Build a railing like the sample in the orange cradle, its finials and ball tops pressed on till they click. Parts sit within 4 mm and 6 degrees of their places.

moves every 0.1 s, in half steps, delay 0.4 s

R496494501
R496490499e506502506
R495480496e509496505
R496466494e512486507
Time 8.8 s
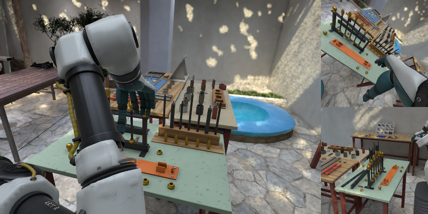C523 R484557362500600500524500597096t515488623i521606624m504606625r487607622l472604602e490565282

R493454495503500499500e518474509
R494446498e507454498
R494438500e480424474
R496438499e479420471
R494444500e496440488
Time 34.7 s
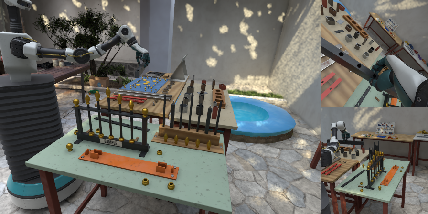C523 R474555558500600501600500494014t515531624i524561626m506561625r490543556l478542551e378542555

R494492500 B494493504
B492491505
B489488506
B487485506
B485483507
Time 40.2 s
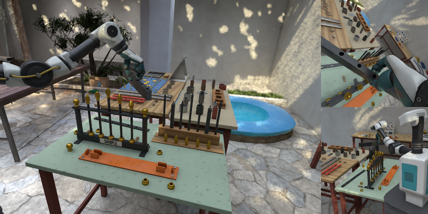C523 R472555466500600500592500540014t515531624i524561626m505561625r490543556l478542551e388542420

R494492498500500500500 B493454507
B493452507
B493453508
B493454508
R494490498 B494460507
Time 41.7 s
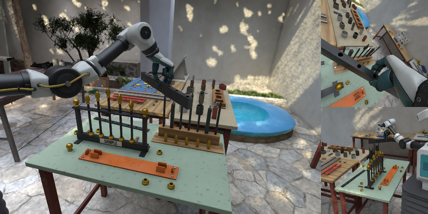C523 R504555447500600500590500544014t515531624i524560625m505561625r490543556l478542551e422542397

hold
hold
hold
hold
R492486482500492500500
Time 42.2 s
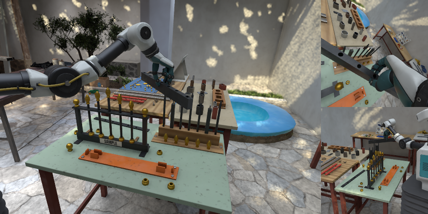C523 R505555447500600500590500544014t515531624i524560625m505561625r490543556l478542551e423542397

R486480467500484500500
R478480449500474500500
R472484443500466500500
R468496437500462500500
R462510440500460500500
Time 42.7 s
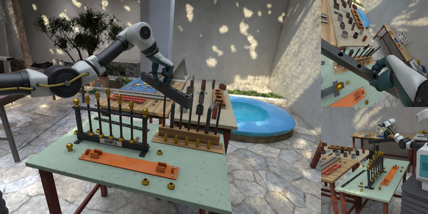C523 R504555447500600500589500546014t515531624i524560625m505561625r490543556l478542551e423543396

R455532448499458502500
R450548456499458502500
R444570467499458502500
R441586476500460500500
R440596489499466502500
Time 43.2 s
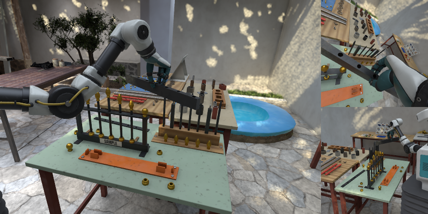C523 R498554433501600500573499569014t515531624i524560625m505561625r490543556l478542551e429557383

R439600499499470502500
R442602507501476503500
R445604510500480500500
R449606511500484500500
R453606513500486500500
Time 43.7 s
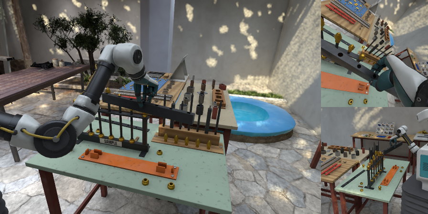C523 R485573426501600500546500589014t515531624i524560625m505561625r490543556l478542551e432574359

R460606511502488501500
R466606511500490500500
R476600508500494500500
R483584505t504526489i497485494
R491560501
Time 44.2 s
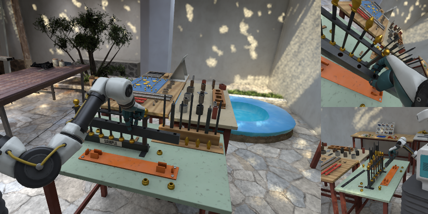C523 R472601429501600500530500596014t515531624i524560625m505561625r490543556l478542551e424588348

R494538500
R498516499
R496506499
hold
hold
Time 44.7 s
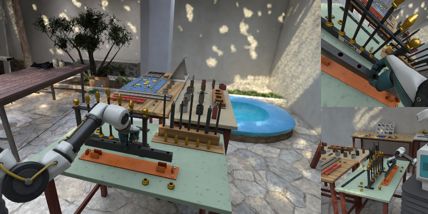C523 R467626431500600500525500597014t515531624i524560625m505560625r490543556l478542551e414597347

R498492499
hold
hold
hold
hold
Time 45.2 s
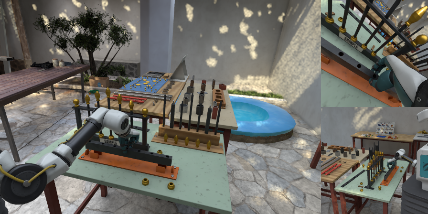C523 R467629431500600500525500597014t515531624i524560625m505560625r490543556l478542551e413598347

R499492502
hold
hold
hold
hold
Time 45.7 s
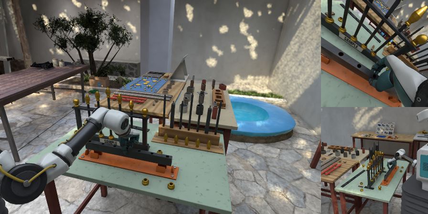C523 R467629431500600500525500597014t515531624i524560625m505560625r490543556l478542551e413598347

R497496501
R499500502501500498500
R499504504
R497504501501500498500
R498504499
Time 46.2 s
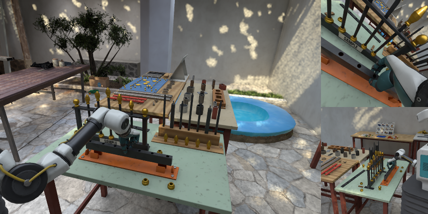C523 R467629431500600500525500597014t515531624i524560625m505560625r490543556l478542551e413598347

R499504497
R498504499
R496504501
R496504501
R496506499
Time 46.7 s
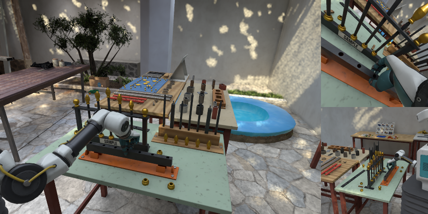C523 R468632432501600500525499597014t515531624i524560625m505560625r490543556l478542551e412599348

R498506499
R498504499
R498504499
R498504499
R497504501
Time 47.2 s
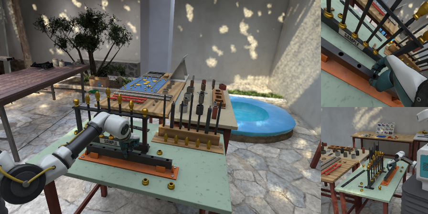C523 R468635431501600500525499597014t515531624i524560625m505560625r490543556l478542551e411600348

R497504501
R497504501
R498504499
hold
R498498499
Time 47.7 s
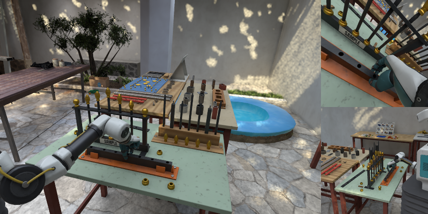C523 R468638431501600500525499597014t515530624i524560625m505560625r490543556l478542551e410600348

hold
hold
R498494499
hold
hold
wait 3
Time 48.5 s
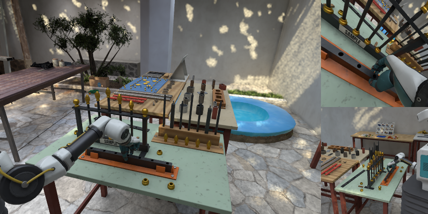C523 R468640431501600500525499597014t515530624i524559625m505559625r490543556l478542551e410600349

R496496499t501516495i498492497m500493497
Rt500501500i500499500m500499500
R497494497t500498500i500502500m500502500
R497490497t500496500i500504500m500504500
R497480497t500492500i500510500m500510500r500499502l500500501
R496468499t500489500i500514500m500514500r500498504
R496460499t500493500i500511500m500510500r501497505l501498505
R498462499t500497500i500505500r500499506l501499503
R498474499m501501500l501497504
Rr500500504l501498503
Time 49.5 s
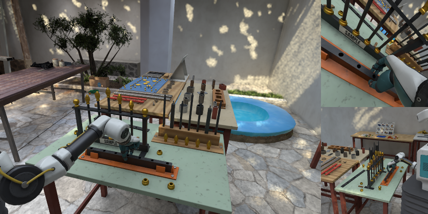C523 R468638431501600501525499597024t515526624i524564625m506564625r490543556l478542551e410600348

Rr500500502
R498496499r500500502l500500502
hold
Rt500499500i500502500m500499500r500500501
Rt500493502i498509502m499491497
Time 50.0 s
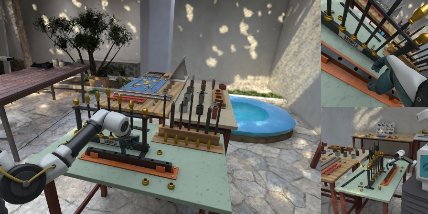C523 R467632431501600500525499597041t515519624i524574625m506574625r490540564l479538557e412599347

Rt500482501i496520501m498478480
Rt500474500i495526499m499471460
Rt500476497i494522496m501479455l500501501
Ri495512497m501491470
Rm501498490
Rm500500496
hold
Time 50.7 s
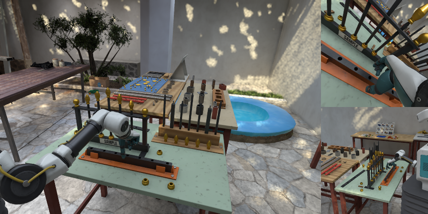C523 R467632431501600500525499597055t515503626i520593627m505552605r490540566l479538559e412599347

hold
R517492489501504498500t500508501i499496501
R536486477499510497500t500518502i499489502
R560480462498516495500i500489501
R575478457498520493500t500514500i500487500
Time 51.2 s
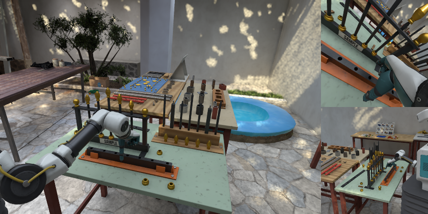C523 R468632431501600500525499597071t515488623i515605624m506543575r490540566l478539560e412599347

R589476449496524488500t500511500i500490500
R594480445495528485500t500512500i500488500
R592490440492530482500t500506500i500488500
R589504437490532481500t500504500
R585518435489532483500t500502500
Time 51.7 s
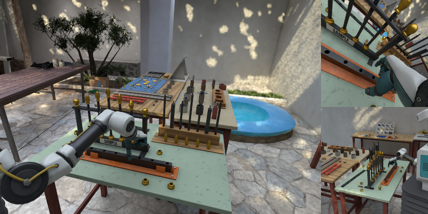C523 R479629425504600499534499594048t515505625i515592625m506543574r490540566l478539560e417595344

R582526432490530486500t500505499i500495499l501500499
R569530438491524488500t500501500i500499500l501500500
R558528447495520492500t501507499i501492499m500500499r500500499l500500499
R539524463496514494500t500499500i500501500m501500500r500500501l500500501
R523520478497508497500
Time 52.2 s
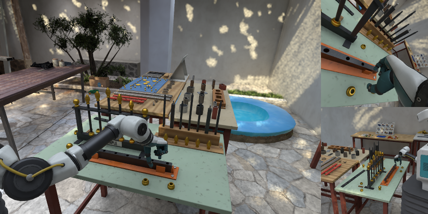C523 R503629409516598490557500582030t515516624i515577625m506543574r490540566l478539560e422590342

R510512491m500500501r500500501
R502506494
R499500497l500500499
hold
hold
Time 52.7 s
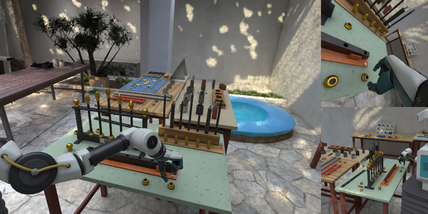C523 R517636398519597482569500572025t515519624i515574625m507543574r490540566l479539560e423588346

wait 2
R496504501500502500500t500504500i500496500
R496514501
R496524501t500504500
R496526501t500504500i500496500
R496522499
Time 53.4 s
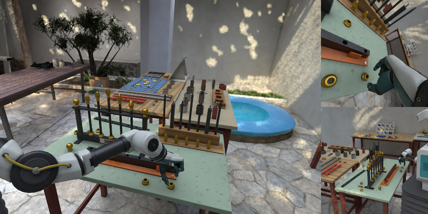C523 R517638397519597482569500572027t515518624i515576625m506543574r490540566l478539559e423588346

R496514499t500503500
Rt500503500i500497500
R496500499t500503500i500497500
Rt500503500i500497500
Rt500503500i500497500
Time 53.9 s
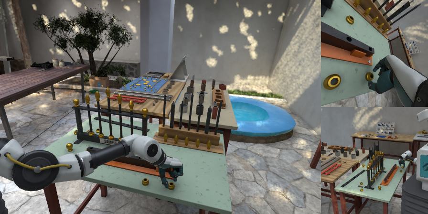C523 R517644397519597482570500571019t515523624i515571625m506543574r490540566l478539559e422589349

Rt500503500i500497500
Rt500503500i500497500
Rt500498500i500497500
Ri500497500
Ri500496500
Rt500503500i500499500
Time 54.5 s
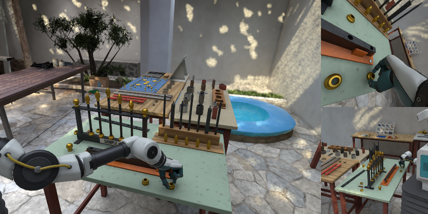C523 R517645397519597482570500571011t515528624i516566625m506543574r490540566l478539559e422589349

Rt500508499i500495499m500500498r500500498l500500499
Rt501510498i501494498m500500497r500500497l501500497
Rm500500497
Rt501509498i501492498m500500497r500500497
Rt501509498i501491498m500500497r500500497l500500498
Rt501510497i501490497m500500497l500500498
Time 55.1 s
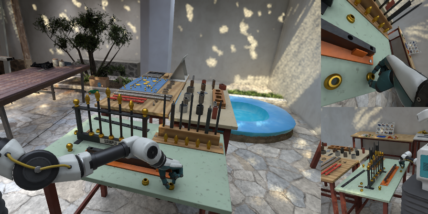C523 R517645397519597482570500571009t515529624i516562625m506543574r490540566l478539559e422589349

R496492499t501511497m500500497r500500497l500501498
R496474499
R496454501i502490497m500500497r500500497l501501498
R489444507
R476446515m500500497r500501498l500501498
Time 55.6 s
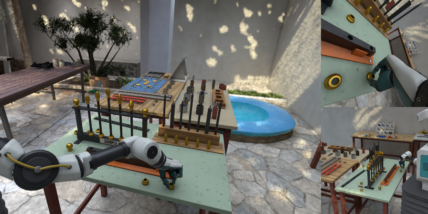C523 R517645397519597482570500571007t515530624i516561625m506544569r490540561l479539555e422589349

R454452532
R437456550
R424456568m500501498r499501499l500501499
R420454573
R419464577
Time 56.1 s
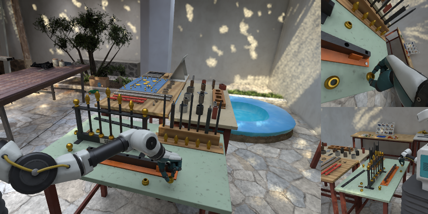C523 R515636399519597482570500571007t515531624i516561625m506544565r490540558l479541553e423589345

R421480571r500501499
R424500562
R430506553
R446512538
R464512523
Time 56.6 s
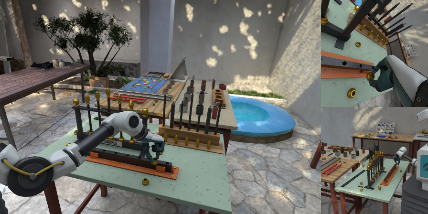C523 R498626415519596482570499571007t515531624i516561625m506545563r490542557l478542551e416595351

R481512510
R490508505
hold
hold
hold
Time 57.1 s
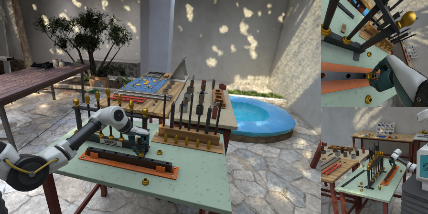C523 R483628427519596482570500571007t515531624i516561625m506545563r490542556l478542551e406601360

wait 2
R498500499
R500506500
R500508500
R498508499
R498504499
R496504499
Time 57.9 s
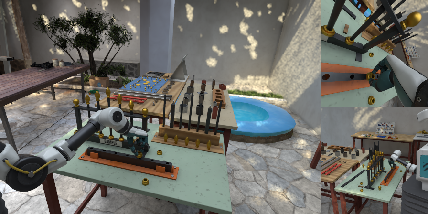C523 R482630427519597482570500571007t515531624i516561625m506545563r490542556l478542551e405602361

hold
hold
hold
R498496499t501506499i500495499
R498494499t500499500i500499500
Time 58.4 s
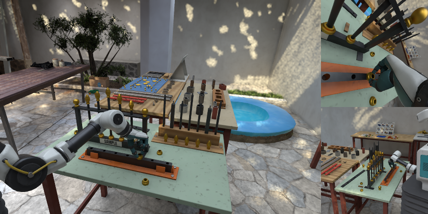C523 R482633427519597482570500571007t515531624i516561625m506545563r490542556l478542551e404602361

R498492499t500498500i500502500
R498490499t500496500i500504500
R498476499t500490500i500512500m500500502r500499502l500499501
R499462497t500488500i499513500m500497504r500497503l501498505
R503462486t500491500m500500506r500499506l500499503
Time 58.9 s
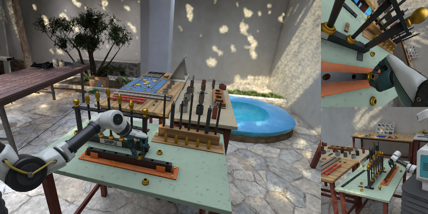C523 R482633427519597482570500571009t515529624i516562626m506545563r490542556l478542551e404602361

R509474469t500496500m500500506r500499504l501498505
R517488447500498500500m500500506r500500503l500499504
R523498430m500500505r500500502
R524512423m500500504r500500502
R518522426500502500500r500500502l500500501
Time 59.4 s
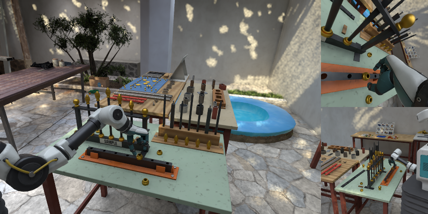C523 R483627426519597482570500571027t515518624i515576625m506543567r490540561l478541555e406601360

R514532437r500500502l501500501
R513538447500502500500r500500502
R510534461
R504524476
R502512490
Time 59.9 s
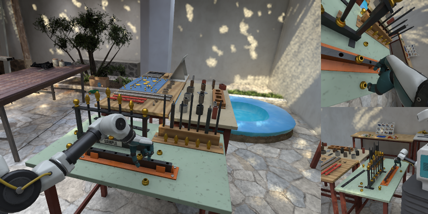C523 R488630409519596482570500572028t515517624i515576625m506544574r490540564l478539559e412599341

R499506496
hold
R498498499
hold
hold
